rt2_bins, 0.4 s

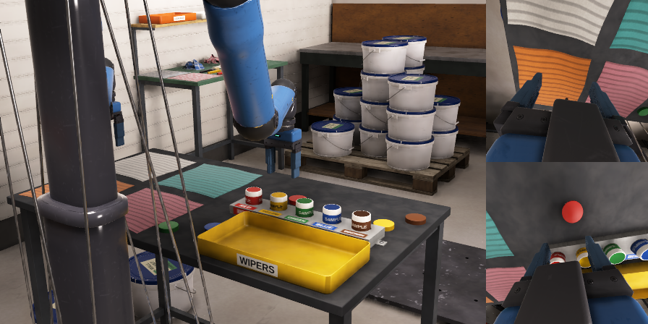R 556 -19 953, 0 0 -100, 1 -100 0, 70. L 420 550 997, 0 0 -100, 0 -100 0, 94. Base. Camera -802 -908 1485, 76 58 -30, 60 -80 -3

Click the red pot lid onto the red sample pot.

0 159 111 102 129 128 128 66 128 128 128 128 128 128 0 128 128 128
